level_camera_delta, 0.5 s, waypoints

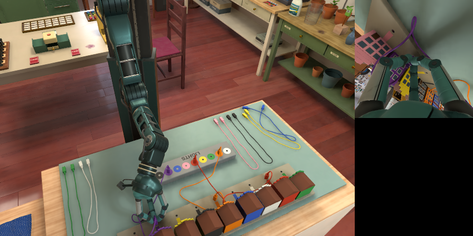R -75 814 370, 18 86 -48, 69 24 68, 1, tips 0 -13 152, 0 0 148, -11 7 152. Base. Camera 1708, 0 70 72, 100 0 0

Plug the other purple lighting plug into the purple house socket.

R500512497505499498506t500518490i485491488m523487484 B500500500
